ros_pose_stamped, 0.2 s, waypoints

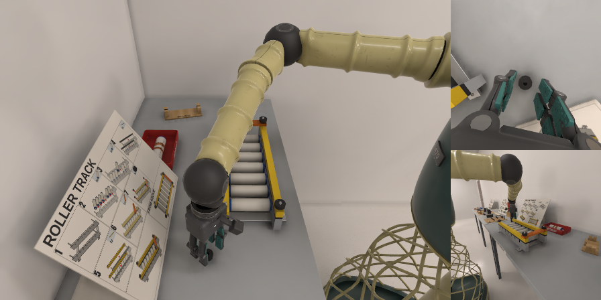R 632 238 48, 1 0 -100, 33 94 1, 45. Base. Camera 466 578 665, 26 -73 -63, -93 -36 2
pose: {position: {x: 0.6318, y: 0.2378, z: 0.0484}, orientation: {x: 0.169, y: 0.986, z: 0.002, w: 0.005}}
gripper: {position: 0.0452}
base: {forward: 0.0000, left: 0.0000, turn_left: 0.000}

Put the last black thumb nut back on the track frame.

pose: {position: {x: 0.6331, y: 0.2375, z: 0.0287}, orientation: {x: 0.210, y: 0.978, z: 0.002, w: 0.005}}
